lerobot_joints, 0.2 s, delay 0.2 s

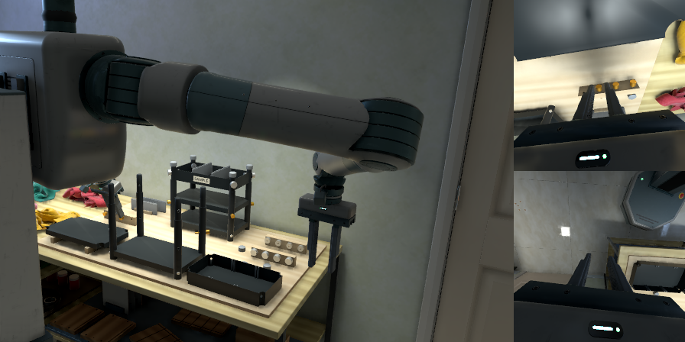R joints 81 71 -106 118 75 -70 -140, 467 -415 1017, 0 0 -100, -16 99 0, 40. L joints 55 69 -101 85 -132 29 60, 552 599 845, 40 10 -91, -25 97 0, 25. Torso joints 917. Base. Camera -410 -917 1511, 75 61 -26, 64 -76 5
{"right_j1.pos": 81.4, "right_j2.pos": 71.0, "right_j3.pos": -105.9, "right_j4.pos": 117.8, "right_j5.pos": 75.4, "right_j6.pos": -70.1, "right_j7.pos": -139.7, "right_grip.pos": 31, "left_j1.pos": 54.5, "left_j2.pos": 69.3, "left_j3.pos": -100.6, "left_j4.pos": 84.8, "left_j5.pos": -131.6, "left_j6.pos": 28.6, "left_j7.pos": 60.3, "left_grip.pos": 20, "t1.pos": 917.1, "forward.pos": 0.0, "left.pos": 0.0, "turn_left.pos": 0.0}

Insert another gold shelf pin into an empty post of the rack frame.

{"right_j1.pos": 81.4, "right_j2.pos": 71.0, "right_j3.pos": -105.9, "right_j4.pos": 117.8, "right_j5.pos": 75.4, "right_j6.pos": -70.1, "right_j7.pos": -139.7, "right_grip.pos": 31, "left_j1.pos": 54.3, "left_j2.pos": 68.9, "left_j3.pos": -100.6, "left_j4.pos": 84.3, "left_j5.pos": -131.6, "left_j6.pos": 28.4, "left_j7.pos": 60.3, "left_grip.pos": 20, "t1.pos": 917.0, "forward.pos": 0.0, "left.pos": 0.0, "turn_left.pos": 0.0}
